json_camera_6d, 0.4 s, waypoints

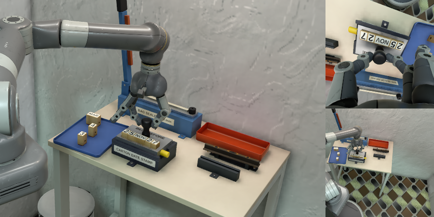R -52 39 1590, -8 88 46, -95 -21 24, 29, tips 0 -28 176, 30 103 174, 0 24 178, -30 102 174. Base. Camera 903, 7 -88 -46
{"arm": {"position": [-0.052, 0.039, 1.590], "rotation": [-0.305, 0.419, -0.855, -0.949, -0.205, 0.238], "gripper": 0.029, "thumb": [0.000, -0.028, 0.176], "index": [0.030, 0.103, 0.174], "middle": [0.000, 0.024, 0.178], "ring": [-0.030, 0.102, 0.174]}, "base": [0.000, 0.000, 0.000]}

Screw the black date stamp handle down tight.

{"arm": {"position": [-0.052, 0.039, 1.591], "rotation": [-0.403, 0.393, -0.826, -0.912, -0.246, 0.328], "gripper": 0.014, "thumb": [0.000, -0.003, 0.166], "index": [0.030, 0.109, 0.170], "middle": [0.000, -0.010, 0.162], "ring": [-0.030, 0.108, 0.170]}, "base": [0.000, 0.000, 0.000]}
